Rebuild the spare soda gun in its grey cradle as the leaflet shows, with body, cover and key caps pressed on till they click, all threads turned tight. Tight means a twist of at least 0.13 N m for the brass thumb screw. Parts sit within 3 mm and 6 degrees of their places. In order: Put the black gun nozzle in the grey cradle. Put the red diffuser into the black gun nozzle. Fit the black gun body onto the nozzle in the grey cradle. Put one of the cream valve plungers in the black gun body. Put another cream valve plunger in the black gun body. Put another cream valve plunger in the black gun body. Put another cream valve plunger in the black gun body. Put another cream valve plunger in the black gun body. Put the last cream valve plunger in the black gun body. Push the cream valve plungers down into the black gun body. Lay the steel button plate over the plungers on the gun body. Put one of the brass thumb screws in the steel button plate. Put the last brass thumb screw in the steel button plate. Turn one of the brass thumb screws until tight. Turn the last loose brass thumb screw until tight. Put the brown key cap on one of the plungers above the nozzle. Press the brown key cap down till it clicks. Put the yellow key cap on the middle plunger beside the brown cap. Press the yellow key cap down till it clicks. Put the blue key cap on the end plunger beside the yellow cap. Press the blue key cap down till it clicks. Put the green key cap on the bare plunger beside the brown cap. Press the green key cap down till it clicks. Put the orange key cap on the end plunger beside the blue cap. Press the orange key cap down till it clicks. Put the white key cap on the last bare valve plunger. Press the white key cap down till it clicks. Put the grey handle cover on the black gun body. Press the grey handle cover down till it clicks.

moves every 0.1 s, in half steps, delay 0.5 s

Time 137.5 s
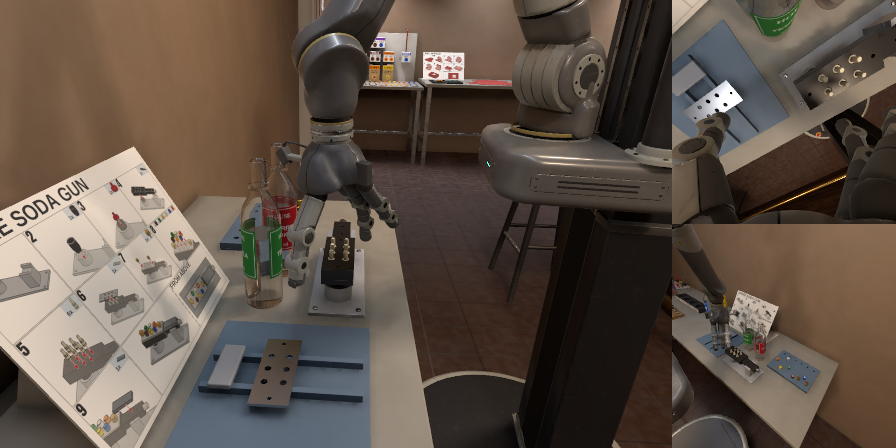C523 R497575409504600505561494579147t500414676i530624657m500584678r470623659e548428437

R482514466498480501500
R482516468498482501500
R484518469498482499500
R484518469498482499500
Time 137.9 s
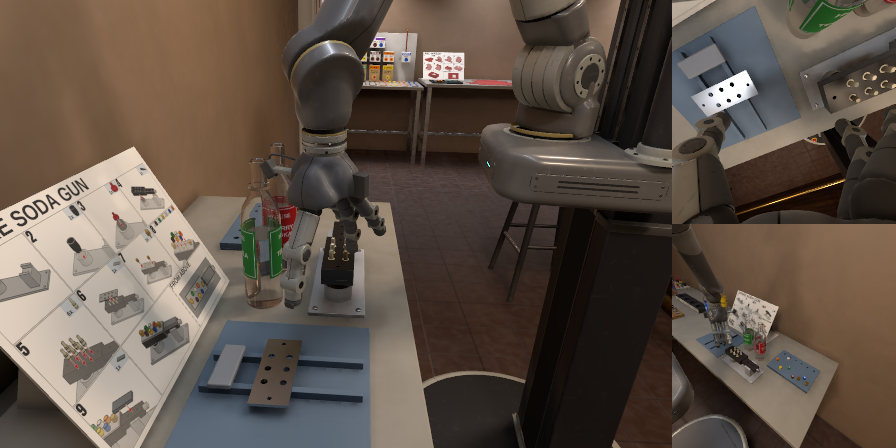C523 R494578401502600505548495588146t500414676i530624657m500583678r470625657e544431433

R481520470498480501500
R481522472498480501500
R481524472498482501500
R481526472498482501500
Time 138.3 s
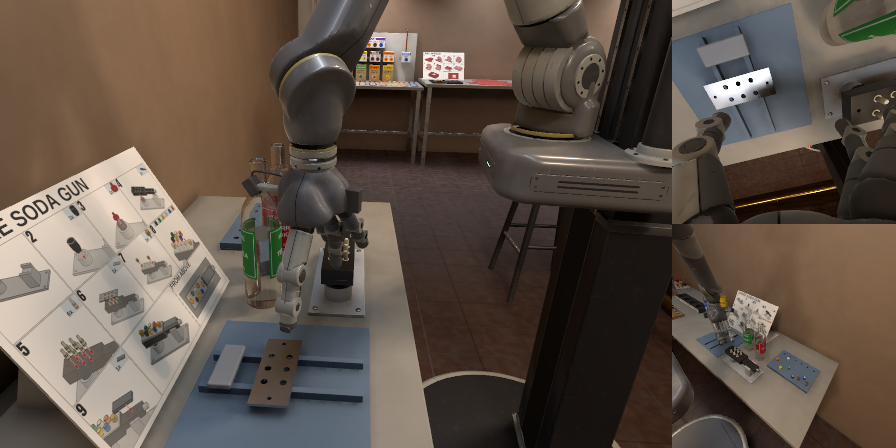C523 R490581393501600504534496594146t500414676i530624657m500583678r470625656e540435430

R478528469498484501500
R476534468498486501500e470536488
R477536471499490502500e471538486
R480534476500494500500e478534483
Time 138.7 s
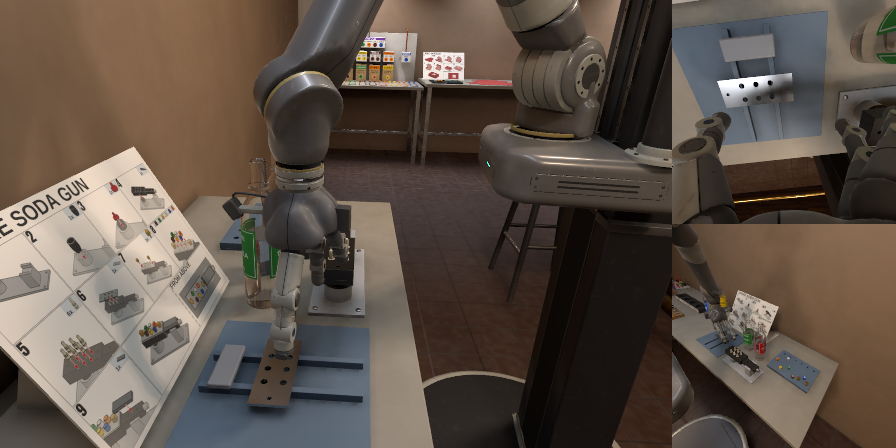C523 R486586386501600503520497598146t500414676i530624657m500583678r470625656e535441427

R490524483e487524488
R495516495
R498506499
hold
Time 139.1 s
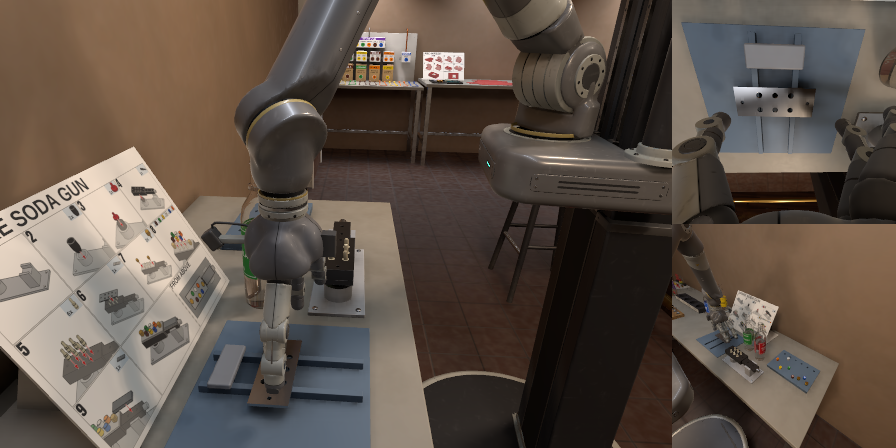C523 R482592380500600502509498600146t500414676i530624657m500583678r470625656e529448423

hold
hold
hold
hold
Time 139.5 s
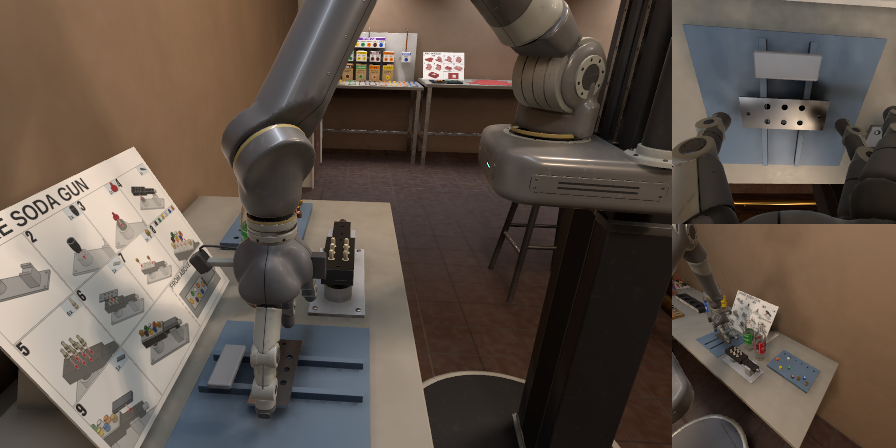C523 R479598377501600502506498600146t500414676i530624657m500583678r470625656e525454421

hold
R498510499t500505500m500496500
R496520501
R496522501m500496500
R498518499t500502500m500496500
R502512501t500502500
R500508500499500502500t500503500m500497500
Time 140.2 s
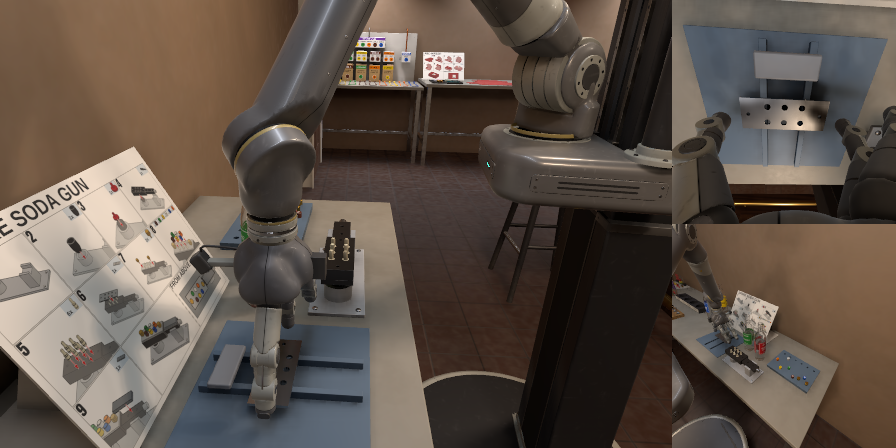C523 R479598376500600502506498600146t500414676i530624657m500583678r470625656e525454421

Rt500503500m500496500
Rt500503500m500501500
Rt500503500
Ri500500501m500494501r500499501
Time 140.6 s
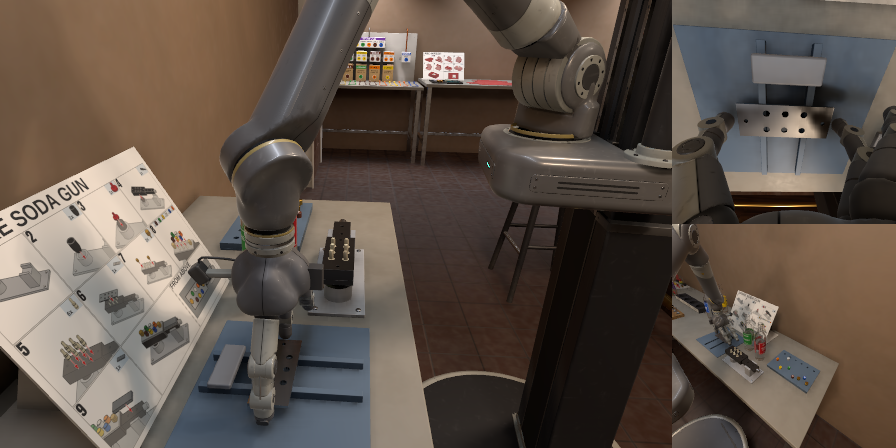C523 R478602376501600502506498600135t500419676i530624657m500578679r470625656e523457419

R501500502t500510502i500497503m500480502r500494505
Rt500518503i500493506m500467502r500493506
R500500500t500520503i500493506m500467502r500492506
Rt500522502i500492506m500467501r500492506
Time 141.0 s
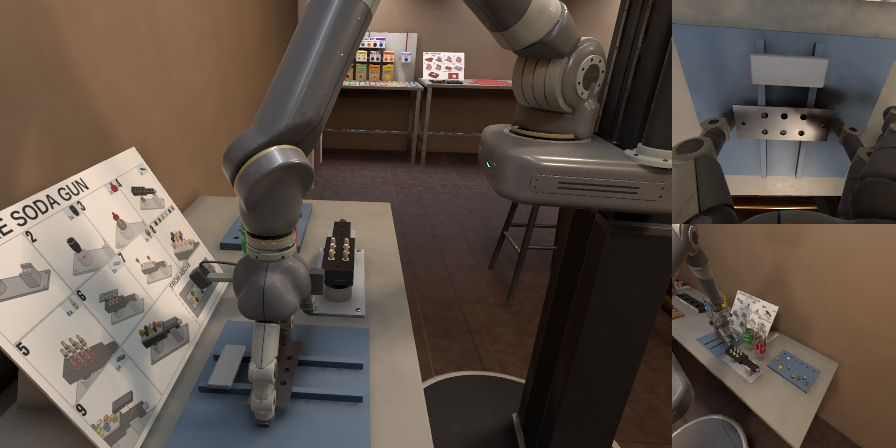C523 R478603376500600501506499600130t500422676i530624657m500576678r470625656e523458419

Ri500492506r500492506
R500496500i500492506r500492505
R499492502i500492505r500492505
R500484500i500492505r500492505
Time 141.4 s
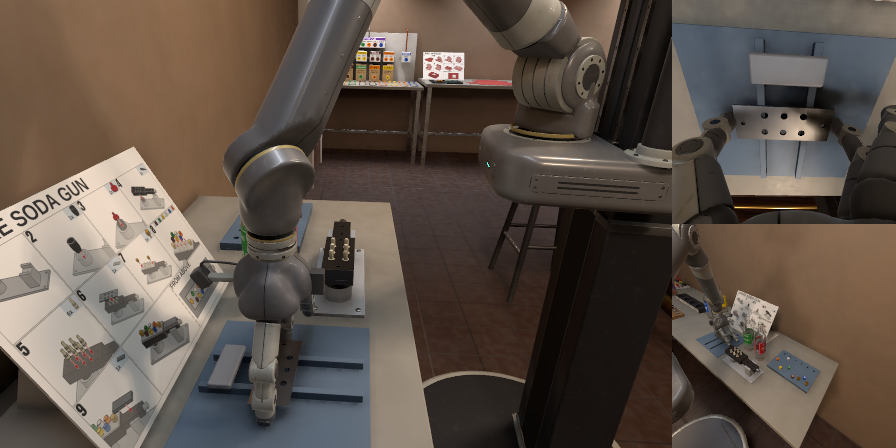C523 R478604377500600501506499600127t500423676i530623658m500573679r470622659e523457419

R502478501i500492505r500492505
R509468507i500492505r500492505
R515458514i500493504r500491504
R529444529
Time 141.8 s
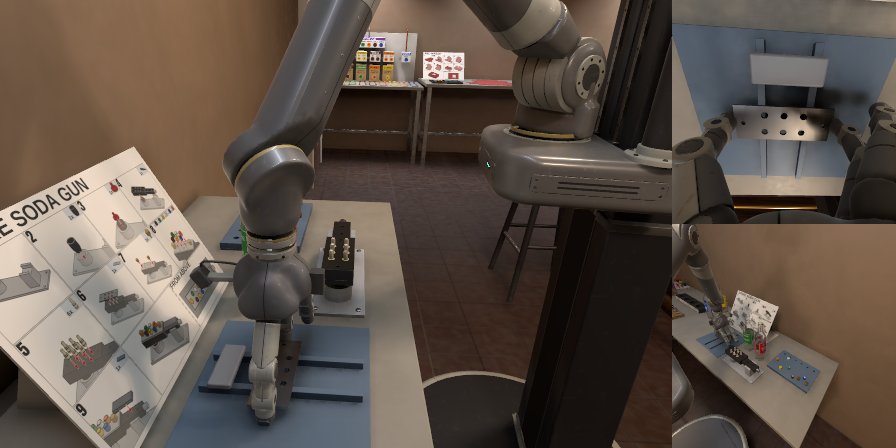C523 R478603376500600501506499600125t500424677i530612667m500573679r470611667e523457419

R543434545
R548434559
R550438568
R550448574e548442559
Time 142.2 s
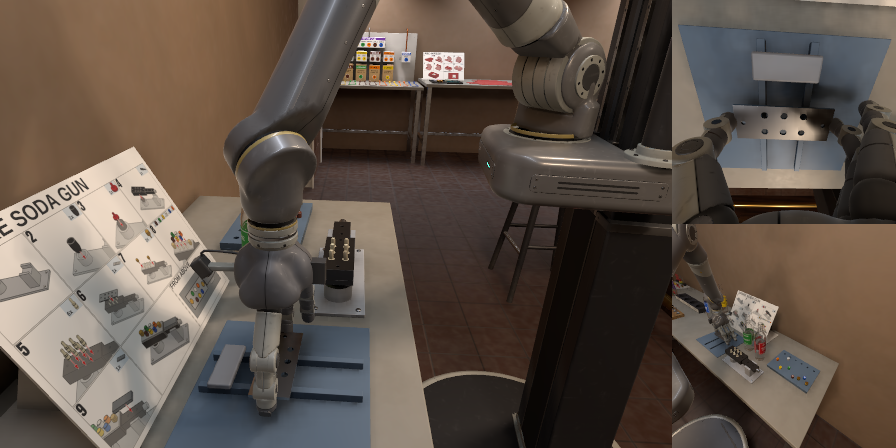C523 R479600377500600501506499600125t500424677i530604672m500573679r470603672e525454420

R548454582e547450561
R541462590e549456555
R536472593e546464550
R531482598501498498500e539472546
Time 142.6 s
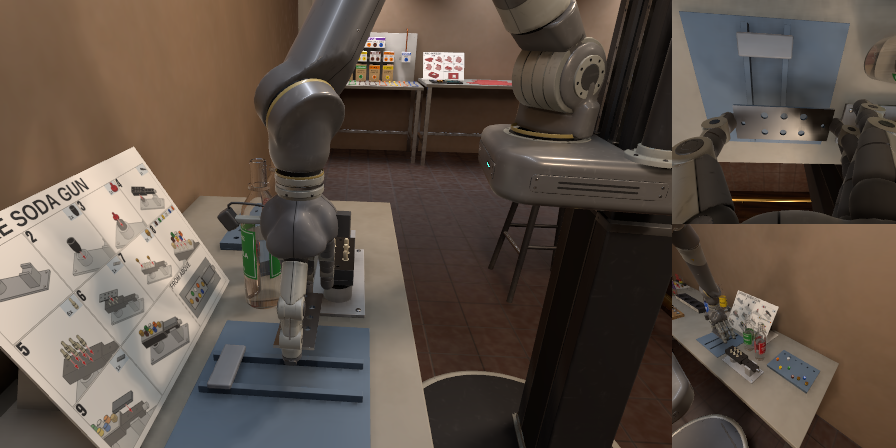C523 R487585386499600501506499600125t500424676i530598675m500573679r470595676e535440428

R522492600e530480542
R510508596e511492536
R498520589e492504529
R489528568
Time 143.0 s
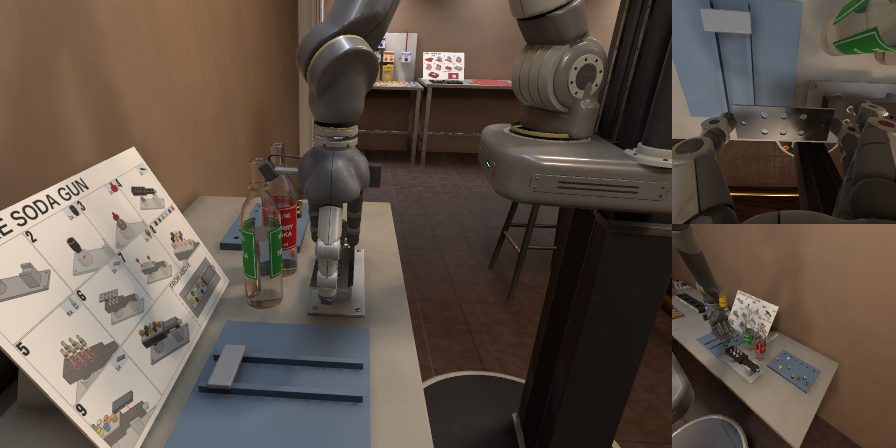C523 R497576402499600501506499600125t500424676i530598675m500573679r470595676e546428441

R488530544
R490522522
R494514507
R498506501
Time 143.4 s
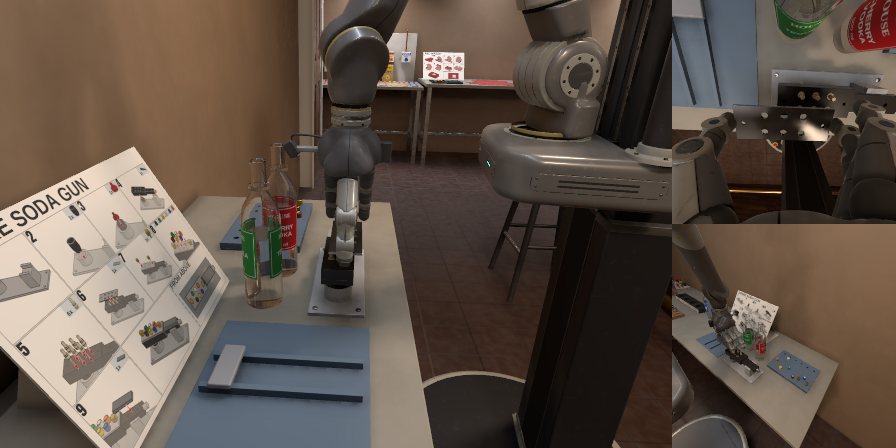C523 R503573424499600501505499600125t500424676i530598675m500573679r470595676e553423451

hold
hold
hold
hold
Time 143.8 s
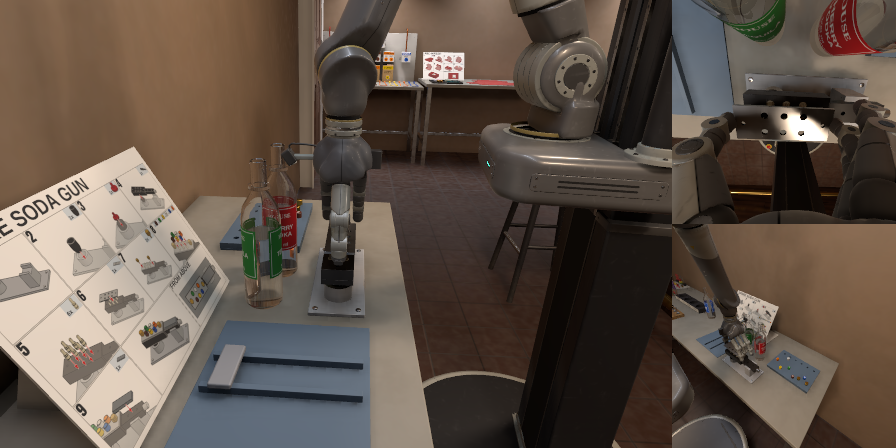C523 R500580437500600501505499600125t500424676i530598675m500573679r470595676e548426454

hold
hold
R499502502501500498500
R499506504
R499508502
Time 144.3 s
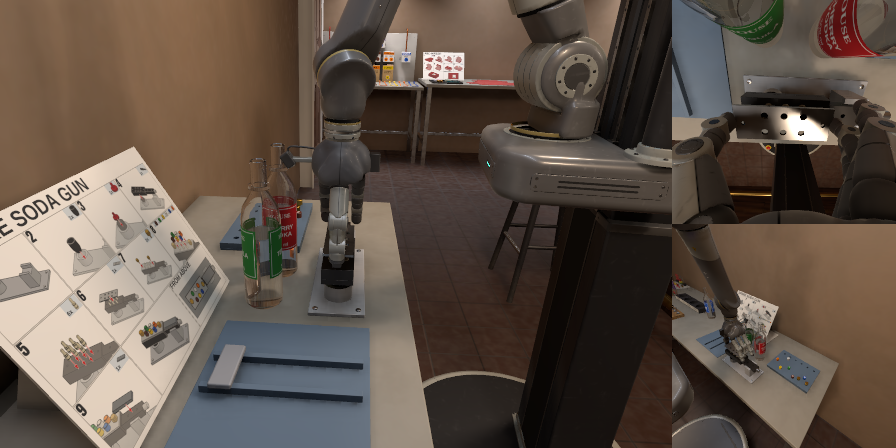C523 R500581437500600501505499600125t500424676i530598675m500573679r470595676e547426454

R500508500
R502508501
R500508500
R500508500
R500508500
R502506501
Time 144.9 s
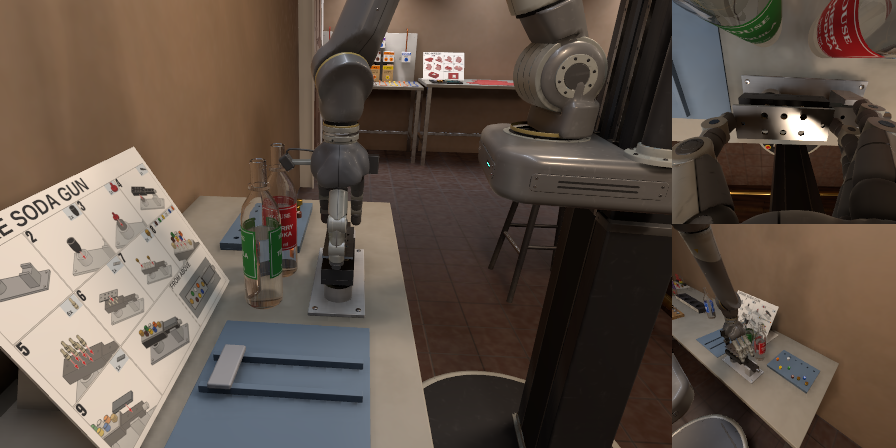C523 R500582438501600501505499600125t500424676i530598675m500573679r470595676e545427454

hold
R500500500
R500500500
hold
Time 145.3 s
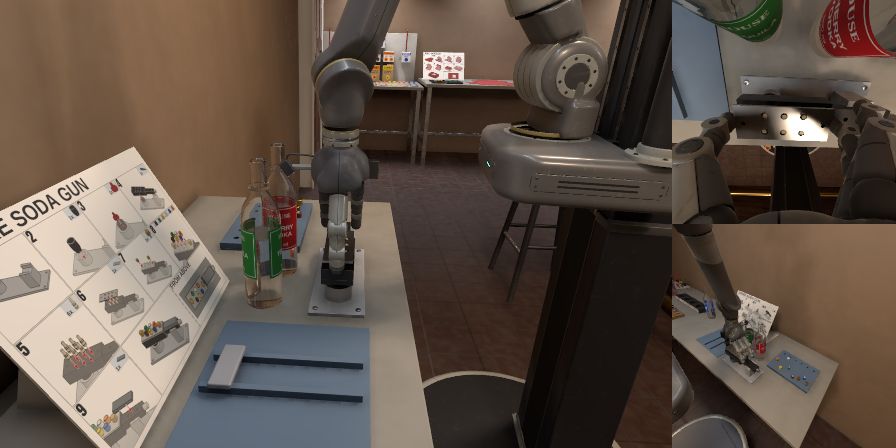C523 R500584437501600501505499600125t500424676i530598675m500573679r470595676e543428453

hold
Rt500517502i500499500m500475501
R500498500t500506501m500492501
R500494500t500499500i500501500m500501500
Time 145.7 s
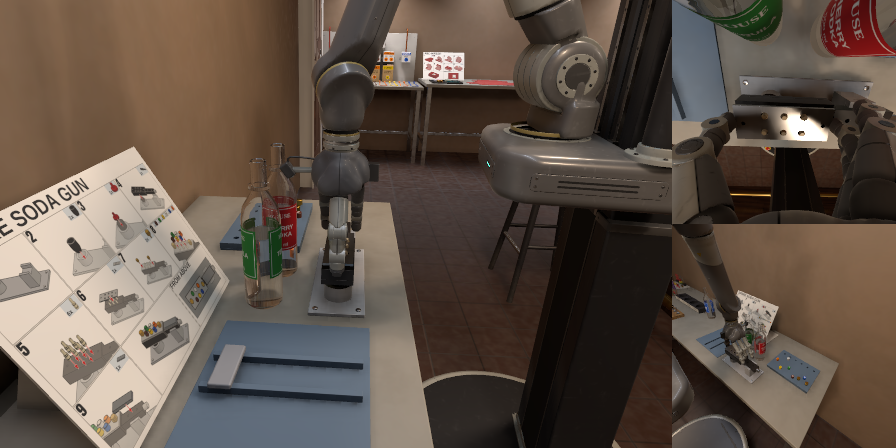C523 R500585437501600501505499600125t500424676i530598675m500573679r470595676e543429453

R499490502t500498500i500501500m500502500
R501484502t500497500m500502500
R500476500t500497500i500503498m500504500r500504498
R500472500t500497500i500514492m500504500r500516491
R500472500t500497500i500516490m500504500r500520489
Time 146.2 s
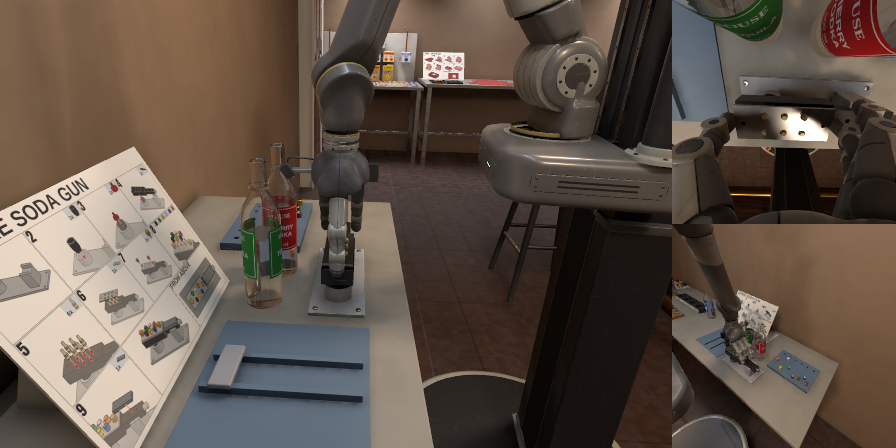C523 R500585437501600501505499600127t500424676i530597675m500574678r470595676e543429453

R500482500i500514491r500516490
Ri500507495r500515490
Rt500499500i500507495
Ri500505496r500507494
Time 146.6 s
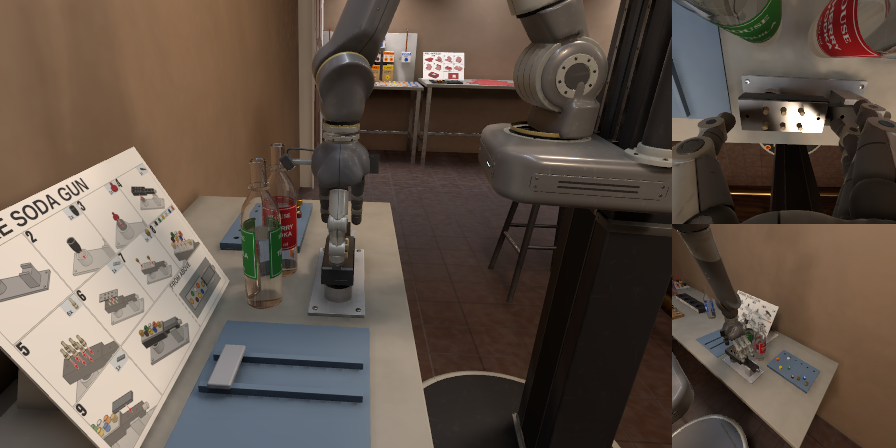C523 R500581438500600501505499600134t500420676i530600674m500578678r470597675e546427454

Rt500503500i500508493m500497500r500503497
R506492508t500512500m500489500
R511484520500498500500m500489500
R521476545500494500500t500509500i500502498m500489500
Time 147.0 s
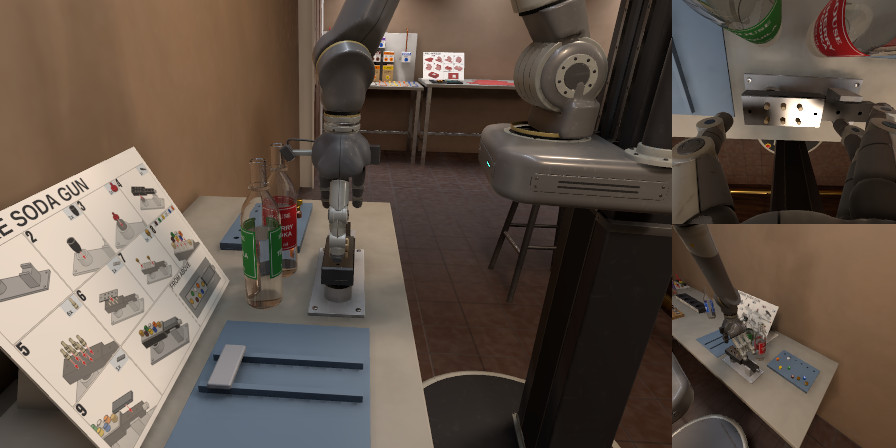C523 R500578438501600501505499600140t500417676i530616664m500581678r470620661e549425454

R525472565500486500500t500505500m500489500
R522474579500478500500t500504500m500489500
R514482585501470498500t500506500m500489500
R504490582501466498500t500508500m500489500
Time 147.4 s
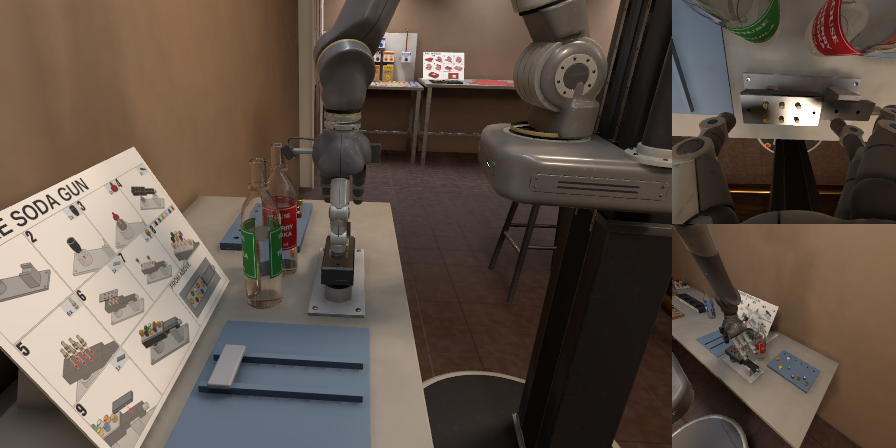C523 R501577439500600501505498600126t500424676i530623658m500574679r470621660e550425455

R496498576500466500500t500509500m500489500
R490504574502466501500t500509500m500488500
R486508573502466501500t500509500m500488500
R481512569500464500500t500508500m500488500
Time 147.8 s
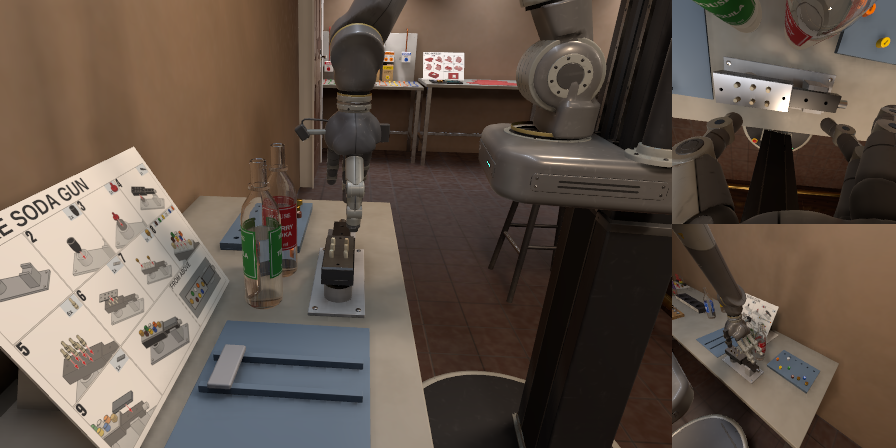C523 R505571454500600501491499600106t500431676i530622659m500561678r470621660e559421460

R477514568500464500500t500509500m500488500
R475516568502466501500t500509499m500488499e477518545
R473518565502466501500t500511499m500494499e476522547
R472520565502466501500t500512500m500494500e476524547
